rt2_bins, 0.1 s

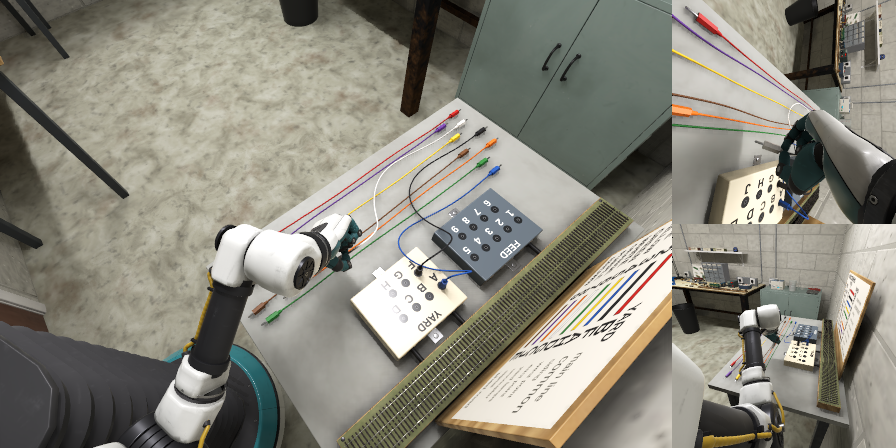R 516 -353 97, 17 -51 -84, 86 49 -12, 0, tips 16 39 106, 19 52 108, 7 45 62, -10 43 56, -22 42 51. Base. Camera 292 -471 694, 40 25 -88, 45 -89 -5

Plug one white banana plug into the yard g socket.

0 131 115 129 114 115 119 255 128 128 128 128 128 128 128 128 128 128 128 128 128 128 128 128 128 128
